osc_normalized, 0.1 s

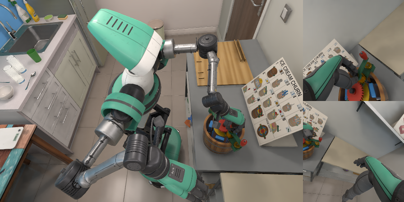R 348 -414 430, 0 0 -100, 100 -1 0, 96, tips 15 -12 123, 21 106 124, 4 106 125, -13 107 122, -28 104 102. L 512 -81 216, 7 -1 -100, -99 -11 -7, 7, tips 14 -36 124, 23 -57 126, 6 -58 125, -10 -43 56, -22 -42 51. Base. Camera 368 -540 1004, -29 53 -80, 94 32 -13

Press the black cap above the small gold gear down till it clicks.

[0.000, 0.000, 0.000, 0.000, 0.000, 0.000, -1.00, 0.000, 0.000, 0.000, 0.000, 0.000, 0.000, 0.000, 0.000, 0.000, 0.000, 0.000, 0.000, 0.000, 0.000, 0.000, 0.000, 0.000, 0.000, 0.000, 0.000, 0.000, 0.99, 0.000, 0.000, 0.000, 0.000, 0.000, 0.000, 0.000, 0.000, 0.000, 0.000, 0.000, 0.000, 0.000, 0.000, 0.000, 0.000, 0.000, 0.000]
